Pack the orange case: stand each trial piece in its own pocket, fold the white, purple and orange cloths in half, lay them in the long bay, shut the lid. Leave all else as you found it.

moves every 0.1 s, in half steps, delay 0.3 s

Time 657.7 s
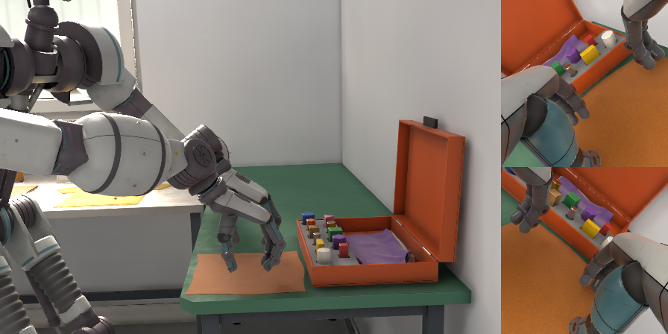C510 R498599523501600500598499518052t521522653i530594655m506594654e394513440 L498600566501600500401501516052t521478653i530406655m506406654e459579681

R500510500 L500512500
R498508501 L500508500
L500504500
R500502500 L500502500
hold
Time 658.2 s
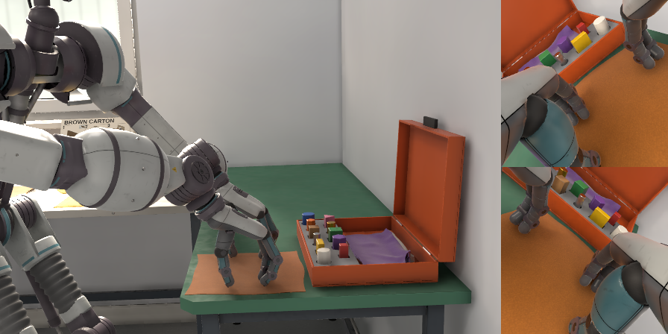C510 R497606523500600500598500518052t521522653i530594655m506594654e393517441 L497607566501600500401501516052t521478653i530406655m506406654e456580683

R500502500 Lt500500501
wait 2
Rt500505500i500496500m500497500 L500504500501500497500t500496500i500504500m500503500
R500502500501500497500t500509500i500493500m500493500 L500504500500500496500t500493500i500507500m500506500
Rt500511500i500490500m500491500 Lt500490500i500510500m500509500
Rt500501500i500489500m500490500 Lt500496500i500510500m500511500
Ri500495500m500495500 Lt501493499i500502500m500501500
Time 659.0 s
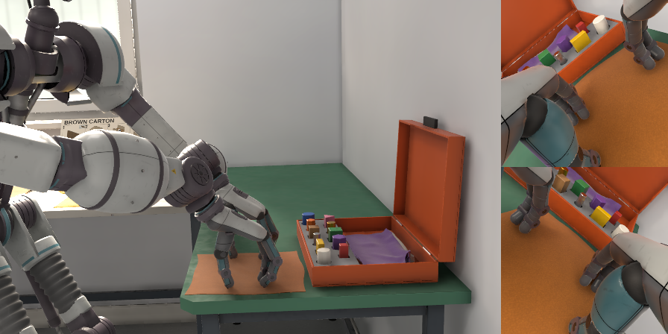C510 R497607523500600500598500518051t521523653i530594655m506594654e393517441 L497607566501600500401501516051t521478654i530407655m506407654e456580683

Ri500496500m500495500 Lt501487498i500504499m500501500
Rt501505499i500498499m500501500 Lt501482497i500506498m500501499
Rt501511498i500495498m500500499 Lt501484497
Rt501515497i500493498m500498499 Lt501489498i500504499m500503499
Ri500495499 Lt501494499i500503500m500503500
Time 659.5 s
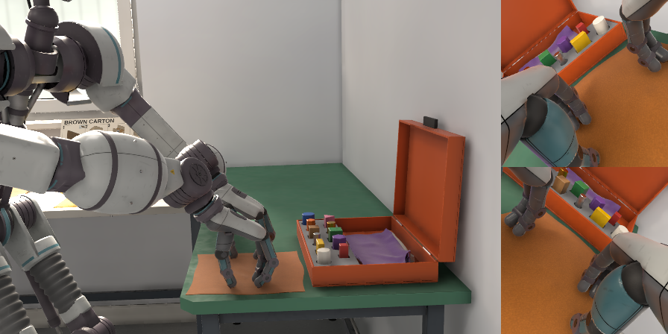C510 R497607524501600500598499518034t521527653i530582655m506582654e393518441 L497607566502600500401502517037t521474654i530417654m506415654e456580683

Lt500506502i500496502m500499501
Rt499493502i500505502m500501501 Lt499506502i500494502
Rm500502501 Lt500501500i500499500m500500501
Rt500498501i500501500m500500501 Lt500496499i500504499m500503499
Rt500499501i500503500 Li500505499m500503499
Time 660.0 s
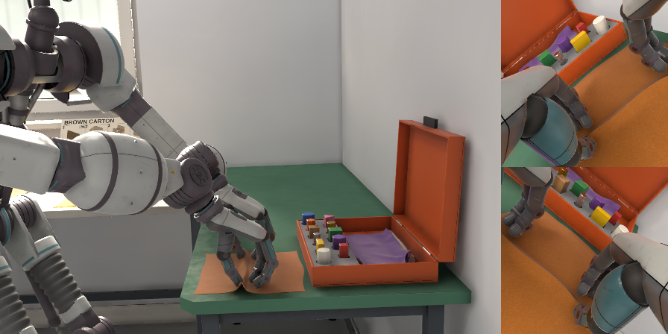C510 R497607523501600500598498518015t522542650i530574653m506580653e392518441 L497608566502600500401502516018t522459652i530423654m506419654e456580683

Rt500500501i500499500
Rt500504500i500497500 Lt499506502i500496501m500500501
Rt501506499i500495499m500498499 Lt499508502m500499501
R500502500t500495500i500506500m500504500 L500502500t499512502i500493501m500496501
R497502499t500489501i500511501m500506500 L496502500t499515501i500493500m500494500
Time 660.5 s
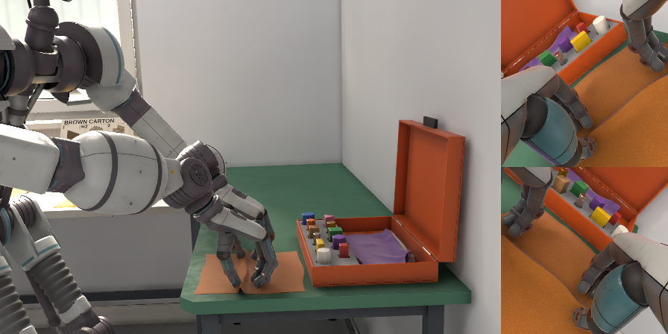C510 R497607523502600500598498518022t521537653i530579654m506580655e392518441 L497608566502600500401502516016t522459652i530425653m506420653e456580683

R496500500t500487501 L494504500t499516501
R494502500t500489501m500503500 L492504501t500513501
R494502500t500491500 L492504501
R493502498 L494504500
R493502498 L493504498
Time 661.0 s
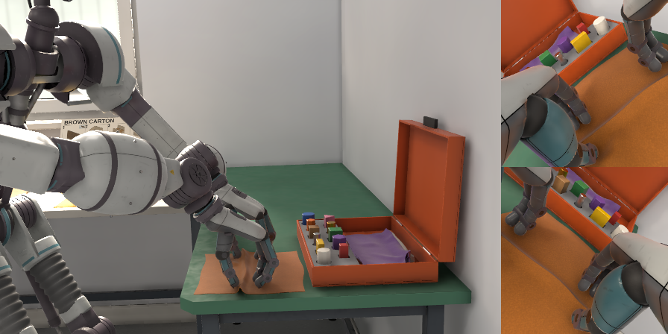C510 R497607523502600500598498518032t522532653i530585654m506585654e392518441 L497607566503600500401503516034t521470653i530415654m506415654e456580683

L491504499t500505501
R496502500t500504500i500497500m500499500 Lt500504501
Rt500510499i500494499m500497499 L496504500t500503500
Rt501513498i500492498m500496499 Lt500503500
Lt500502500
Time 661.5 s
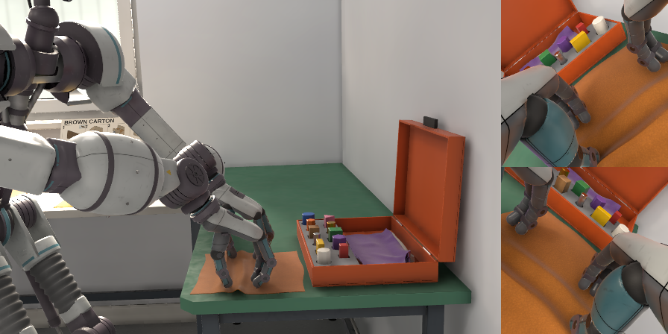C510 R495607523502600500598498518040t522526653i530587655m506586654e391518440 L495607566502600500401502516039t521474653i530414654m506414654e455581683

Rt500503500i500498500 Lt501502501
Rt499498501
Rt499496502i500501501m500500501 Lt501501501
Rt500498501m500499501
Rt500498501 Lt501501500
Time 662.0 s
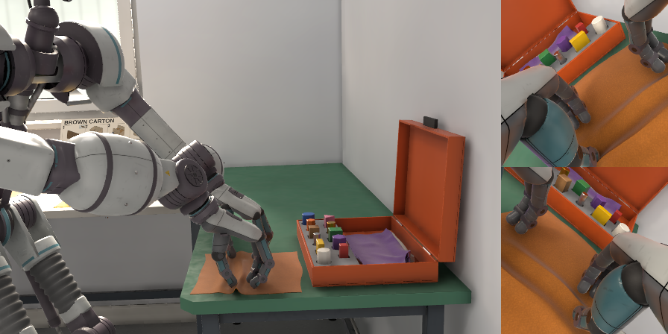C510 R495607523502600500598498518024t522536652i530579654m506582654e391518440 L495607566502600500401502516038t521472654i530414654m506414654e455581683

R502502499498500507500m500498500 L498498501t501500500
R503500501496500512500 L500490500
R504502500497500514500 L504484500t500499500
R506502500498500511500t500496500i500506500m500505500 L506486500
R506502500498500507500t500495500i500508501m500506500 L508492499t500498499
R508502499i500510501m500506500 L513496500
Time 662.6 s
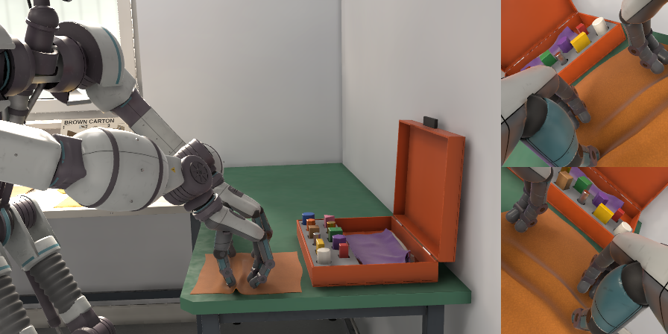C510 R495607523496600499598504518025t522535653i530580654m506581654e393517441 L495606566502600500401502516038t522472654i530414654m506414654e455581683

R512502498i500509502m500505501e513492506 L517500500t500499500
R515504499i500509501 L517502500
R515504501i500509502 L517500500
R513504501 L515500501e510494503
R513504500i500509502 L513500500e510494503
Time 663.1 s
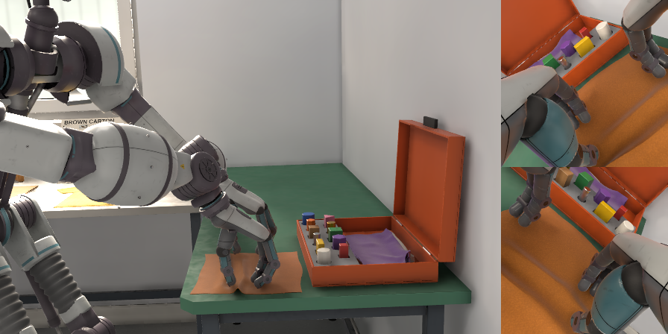C510 R497607523492600498598508518035t522530653i530584654m506587654e397514442 L498604566503600500401503516036t522470653i530414654m506414654e457580682

R511506500 L510502498
Ri500509501 L506502500
hold
Ri500509501m500500501
hold
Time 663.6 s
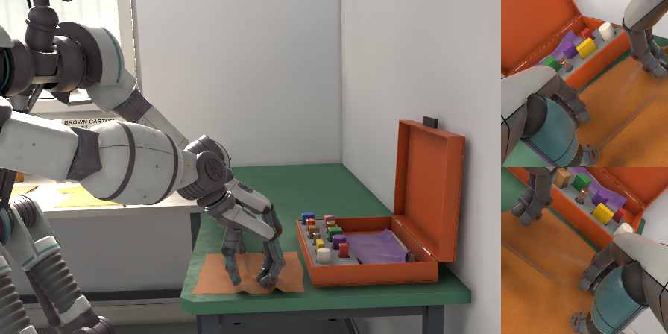C510 R499607524492600498598508518035t522530653i530585654m506587655e399514443 L501604566503600500401503516036t522470653i530414654m506414654e458578682

Ri500509501
hold
Ri500506501m499500500
L502502499
hold
Ri501504502
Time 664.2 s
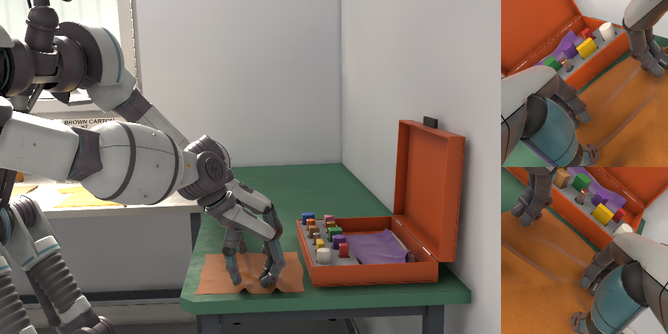C510 R499607524492600498598508518037t522530653i529588654m505586655e399514443 L501604566503600500401503516036t522470653i530414654m506414654e458578682

hold
R502506499
Ri500504501m501500500
R500502500
R500496500500500500500i500504500
R502490499500500496500 L499500498
R506486500502500493500i500500499 L496500500
R508490499501500491500i500496499 L494502500
R511496500501500491500 L496504500
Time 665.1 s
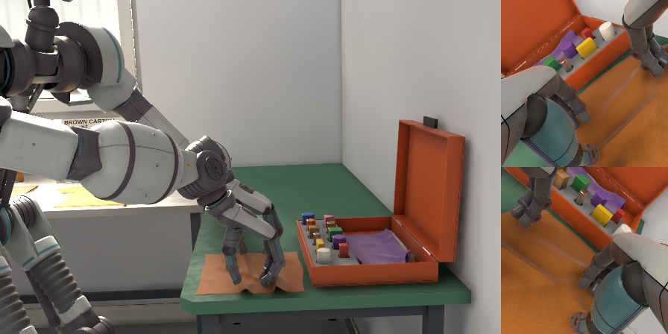C510 R500605523494600499598506518038t522530653i530591656m506586655e398514443 L501605566503600500401503516036t522470653i530414654m506414654e458578682

R511502502502500493500 L498504501
R509506501502500493500 L500506500
R506510500i500499500 L500508500
R504512499 L500510500
R503510501 L503510501
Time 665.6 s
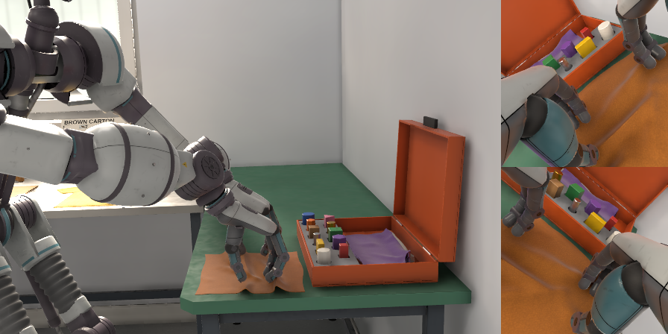C510 R503604524501600500598499518036t522530653i530587655m506586655e397516442 L500605566503600500401503516036t522470653i530414654m506414654e458579682

R503510501 L504510500
L504508500
R502504499
L502506499
hold
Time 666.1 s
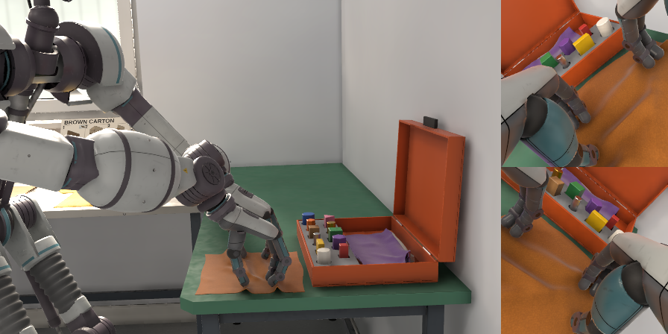C510 R503607523501600500598499518036t522530653i530586655m506586655e397518443 L501607566502600500401502516036t522470653i530414654m506414654e457579683

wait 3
R502502499 Lt500499499
hold
hold
Lt500498500
Lm500501500
Rt499501501 Lt501494500i500503500m500502500
Ri500498500m500498500 Lt501492499i500504499m500503499
R504504499t500504500i500495500m500494500 Lt501489498i500506499m500504499
R504504500t500507500i500495500 L504504500t501488498i500506499
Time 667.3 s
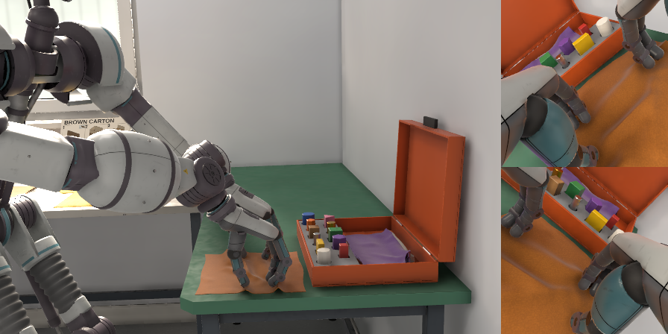C510 R503607523501600500598499518036t522529653i530586655m506586655e397518443 L501607566502600500401502516036t521471653i530414654m506414654e457579683

R506504500i500495500m500494500 L506504500m500503499
Rt500504499i500496500 L506502500t500494499i500503500m500503500
R506504500t500507498i500496499m500497499 L506502500t500495499i500503500m500503500
Rt501512497i500494498m500496498 L506502500m500503500
R504504499t501513497i500494498 Lt500496500i500503500m500503500
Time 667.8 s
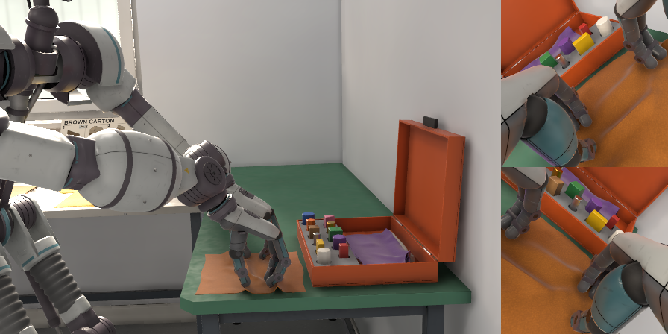C510 R504607524501600500598499518028t521532654i530581655m506580655e398518443 L501608566502600500401502516020t522461652i530422653m506419653e457579683

Rt501510498 Li500503500
Rt500504499m500499500 Lt500496499m500502500
Li500502500m500502500
Rt499499501i500501501 Lt499500500i500500501
Rt499497501m500500501 Lt499503501i500499500
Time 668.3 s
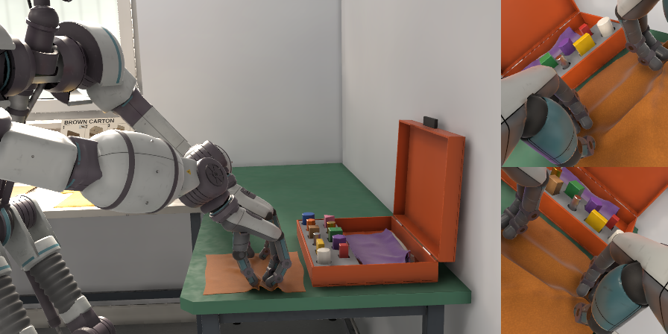C510 R505607523501600500598499518008t523545651i530573653m506575653e398518444 L502608566502600500401502516010t522456651i530427653m506424653e457579683

Rt499496501i500502501 Lt499504502i500498501m500500501
Ri500501501
Rt500497501 Li500498501
Rt500497501i500502501 Lt500503501
L500504500501500502500
L500504500500500506500
hold
